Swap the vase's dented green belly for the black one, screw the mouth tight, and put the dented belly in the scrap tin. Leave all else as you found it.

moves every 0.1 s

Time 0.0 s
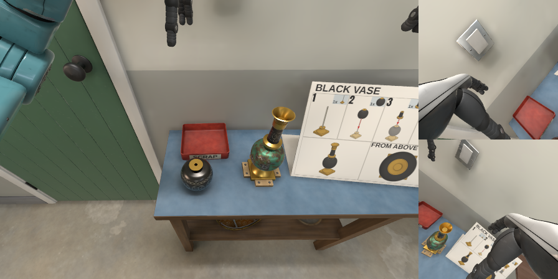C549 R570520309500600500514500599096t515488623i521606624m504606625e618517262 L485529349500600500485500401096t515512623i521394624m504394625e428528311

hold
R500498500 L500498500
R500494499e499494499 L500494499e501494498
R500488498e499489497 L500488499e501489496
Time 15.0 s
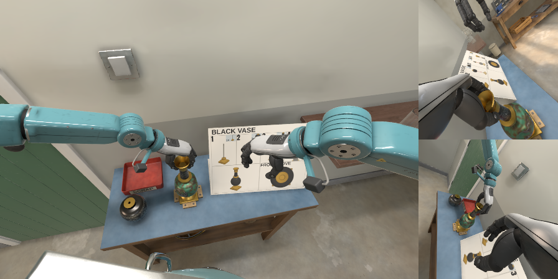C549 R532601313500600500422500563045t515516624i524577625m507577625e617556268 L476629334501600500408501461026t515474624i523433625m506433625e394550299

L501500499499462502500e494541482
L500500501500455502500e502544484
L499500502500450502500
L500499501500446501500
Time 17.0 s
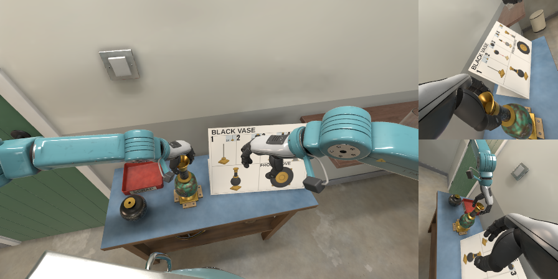C549 R532601314500600500422500563045t515516624i524577625m507577625e617556268 L476629334499600500435499424041t515481625i523426626m506425626e393565293

L499500500499542499500
L499500501499537499500
L499500502500534499500
L500500502500534500500
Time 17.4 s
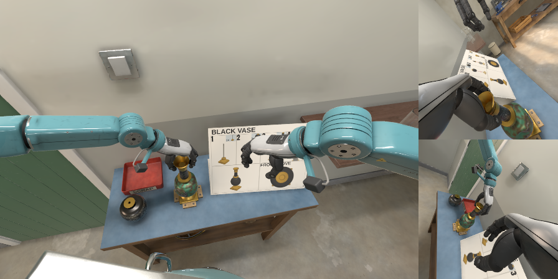C549 R532601314500600500422500563045t515516624i524577625m507577625e617555268 L476629334500600500404499471040t515481625i523426626m506425626e394555297

L500499501500536500500
L501499500500538500500
L500500500500542500500
L500500500500548500500
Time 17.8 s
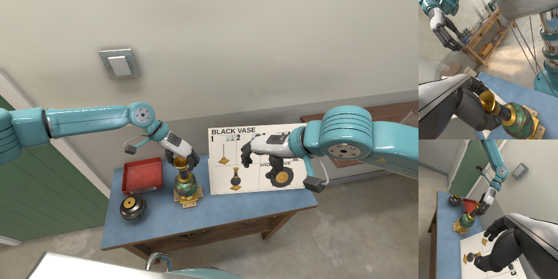C549 R532601314500600500422500563045t515516624i524577625m507577625e617555268 L476628334499600500404499527041t515481625i523426626m506425626e401558302

L501501500499552500500
L501501500500553500500
L500500500500553500500
L499500500500553501500t500498500i500502500m500502500e549495515
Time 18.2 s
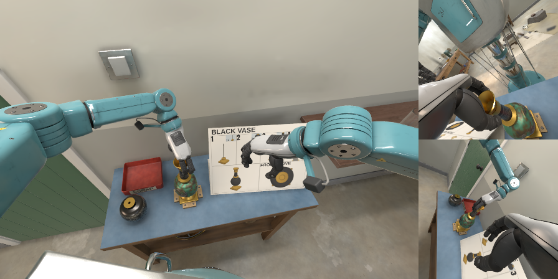C549 R532601313500600500422500563045t515516624i524577625m507577625e617555268 L476628334501600500450501587041t515481625i523426626m506425626e420561309

L499500500501553502500t500495500i500506500m500506500
L500500501501552501500t500495500
L500500501501543501500t500495500i500506500m500506500
L499500501501529501500t500501500i500506500m500506500
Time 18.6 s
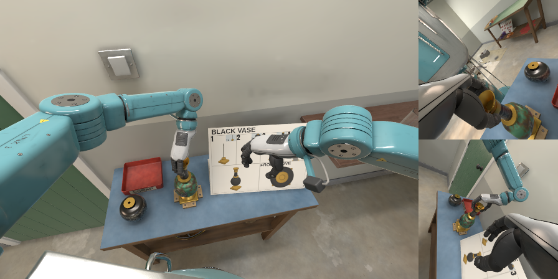C549 R532601313500600500422500563045t515516624i524577625m507577625e617555268 L477628334501600499520501598031t515477625i524431626m506431626e436559313

L499500501501516501500i500501500m500506500
Lt500497499i500503499m500501499e505496501
Lt501481496i499509498m500506497
Lt503468490i498516495m500512494
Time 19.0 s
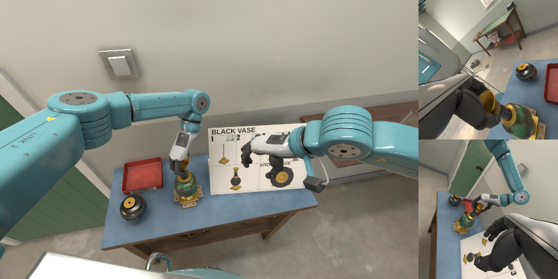C549 R532601314500600500422500563045t515516624i524577625m507577625e617555269 L476628334501600499534500594029t515477624i524432626m506434626e439558313

L499501501501495501500t503465486i497520493m500517492
L499500500501488501500t503467487
L499500500501474500500i497520493m499518492
L499500500501458500500t504467487
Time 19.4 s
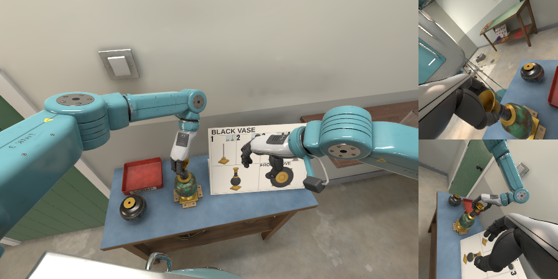C549 R532601314500600500422500563045t515516624i524577625m507577625e617556268 L476629334500600500515500599025t515473624i524433626m506434625e436559313

L499500500501449500500e460503494
L500500500501447500500
L500500500501447499500
L500500499501447499500e448500483
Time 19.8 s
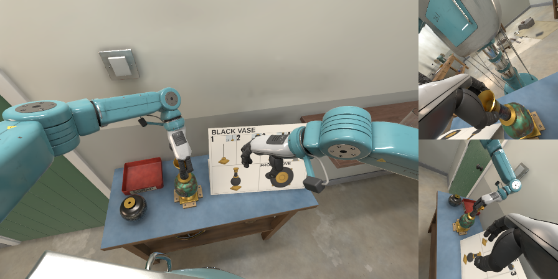C549 R532601314500600500422500563045t515516624i524577625m507577625e617556268 L476629334500600499442500581024t515473624i524433626m505434625e418561309

L500500499501447500500
L501500499501447500500
L501500499501451500500e464491482
L500500499500457500500
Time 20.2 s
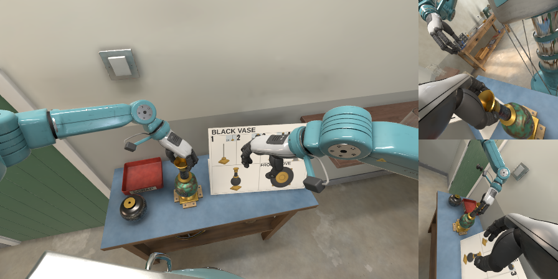C549 R532601314500600500422500563045t515516624i524577625m507577625e617556268 L476629334500600500402500518024t515473624i524433626m505434625e400558301

L500501499500461501500
L501500498500463501500e485495490
L501500498501465500500e488511486
L502500498500464500500e492525483
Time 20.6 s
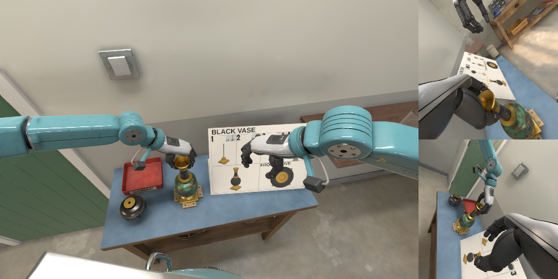C549 R532601314500600500422500563045t515516624i524577625m507577625e617556268 L476629334500600500407500463024t515473624i524433626m505434625e393558295

L501500499500459501500e499538481
L501500500500453502500
L501500500500448501500
L501500500501447501500
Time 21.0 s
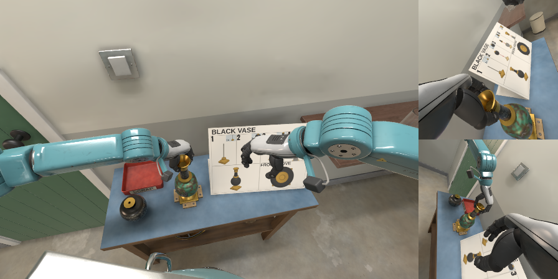C549 R532601313500600500422500563045t515516624i524577625m507577625e617555268 L476629334501600499450500413024t514473624i524433626m505434625e395572289

L500500501500447501500
L501500501500447501500t504473491i497517495m500514494
L501500501500446501500t501490497i499506498m500506498
L501500501499449501500t500501500i500499500m500499500e551522506
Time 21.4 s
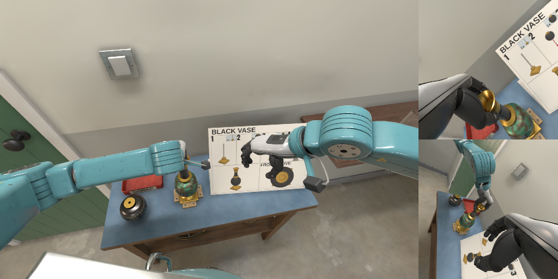C549 R532601314500600500422500563045t515516624i524577625m507577625e617555269 L476629334501600501526501403025t514474624i524433626m505434625e411586291

L501500500499466501500t500501500
Lt501501500i500498500m500498500
Lt501501500i500497500m500498500
Lt501503500i500495500m500495500
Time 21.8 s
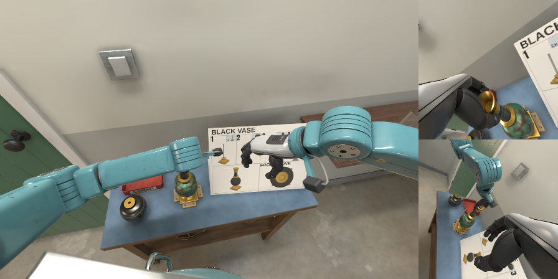C549 R532601314500600500422500563045t515516624i524577625m507577625e617556269 L476629334500600500553500415030t514477624i524431625m505432625e420589292

Lt501505500i500495500m501494500
Lt501505500
L500500500500503500500t501503501m501498500
L500499500500521500500t500500501
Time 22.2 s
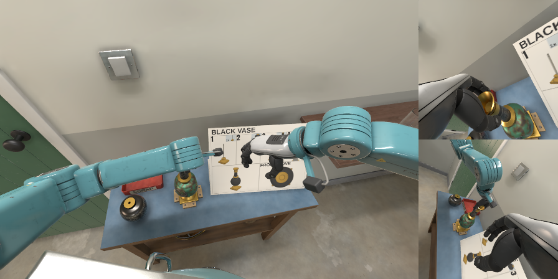C549 R532601314500600500422500563045t515516624i524577625m507577625e617556268 L476629334500600500552500414041t515482624i524426625m506426625e419589292

L499499500500541500500m501500500
L499500500500551500500t500499500e452474496
L500500499500553500500
L500500499499553500500
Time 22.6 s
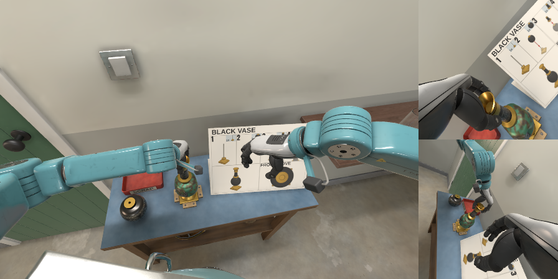C549 R532601314500600500422500563045t515516624i524577625m507577625e617556268 L477629334499600500487500401040t515481625i524426625m507426625e402580290

L500500499499553500500
L499500499500551499500
L499500499500548499500e486468508
L499499500499544499500
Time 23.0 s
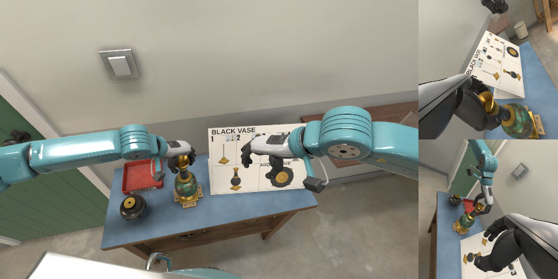C549 R532601314500600500422500563045t515516624i524577625m507577625e617556268 L476629334499600500428499430040t515481625i524426625m507426625e392567291

L499499502499540499500
L500500502500539499500
L500500501500540500500
L500499501500542500500
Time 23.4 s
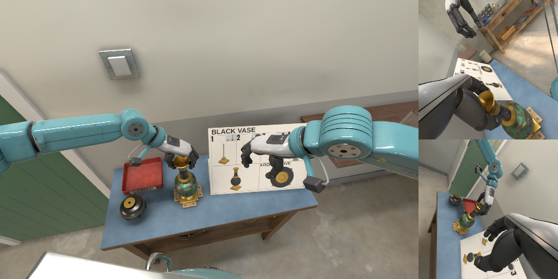C549 R532601314500600500422500563045t515516624i524577625m507577625e617555268 L476629334499600500400499491040t515481625i524426625m507426625e395561296

L501499500500545499500
L501500500500549499500
L501500500500552500500
L501500500500553501500e547498523
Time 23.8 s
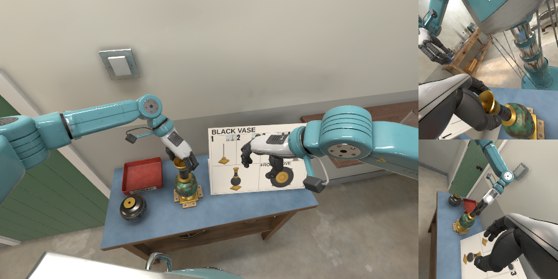C549 R532601314500600500422500563045t515516624i524577625m507577625e617555268 L476628334500600500413500550040t515481625i524426625m507426625e409564304

L500500500500552501500
L500500501500552501500e549492517
L499500501500553501500t500495500i500505500m500505500
L499500501501553501500e542491509
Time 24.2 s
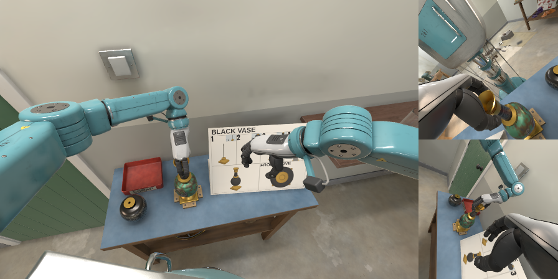C549 R532601314500600500422500563045t515516624i524577625m507577625e617555268 L476628334501600499483501599039t515480625i524426625m507427625e429561311

L499501500501545501500t500495500i500505500m500505500
L500500500501532502500t500495500i500506500m500505500
L500500500501519501500t500501500i500506500m500505500
Lt500499500i500501500m500501500
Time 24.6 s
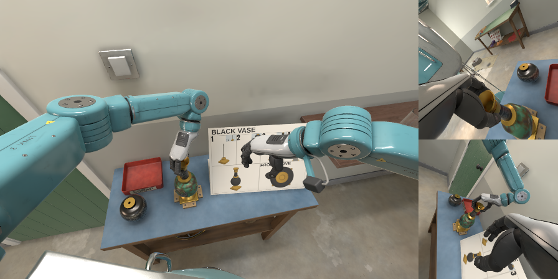C549 R532601314500600500422500563045t515516624i524577625m507577625e617556268 L476628334500600499532500595030t516477625i524432626m507432626e438560313

Lt501485496i499506498m500506497
Lt502471491i498512496m499512495
L500501501500496501500t503463486i497518494m499517493
L500500500500490501500t503466487m499517493
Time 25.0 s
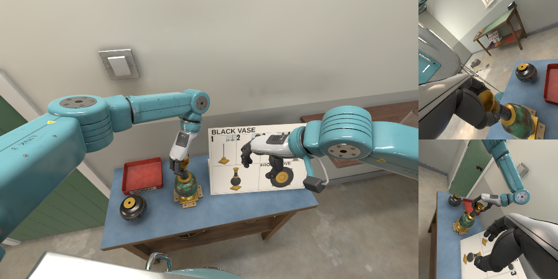C549 R532601313500600500422500563045t515516624i524577625m507577625e617556268 L476628334500600499531501595026t516473624i524433625m506432625e439560313

L500500499501478500500i497519494m499518493
L499500500501461499500e472502497
L499500500501451500500t503468487
L500500500501448500500
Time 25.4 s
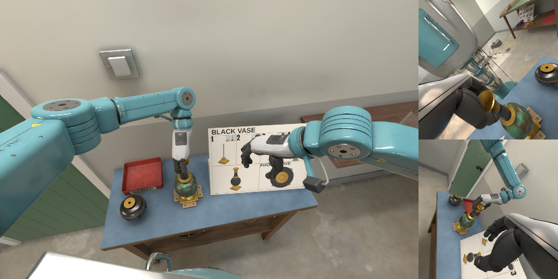C549 R532601314500600500422500563045t515516624i524577625m507577625e617556268 L476629334499600499481501598025t516472624i524433625m505433625e429561311

L500500499501447500500e450504487
L500500499501447499500
L500500500501447500500
L501500500501447500500e455496479
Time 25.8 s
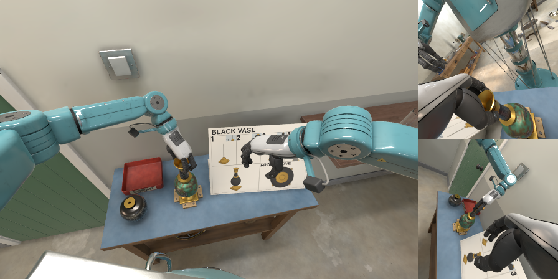C549 R532601313500600500422500563045t515516624i524577625m507577625e617556268 L476628334500600499423500564025t516472624i524433625m505433625e409563304

L501500500501450500500
L500500499501454501500
L500500499501457501500
L501500499500460500500e483499487
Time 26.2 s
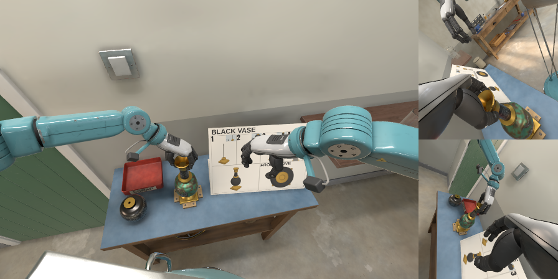C549 R532601314500600500422500563045t515516624i524577625m507577625e617555268 L476628334500600500401500489025t515472624i524432625m505433625e395559297

L501500499500461500500e489514484
L501500499500460501500e495530480
L501500500501455502500e502536481
L500500501501450502500
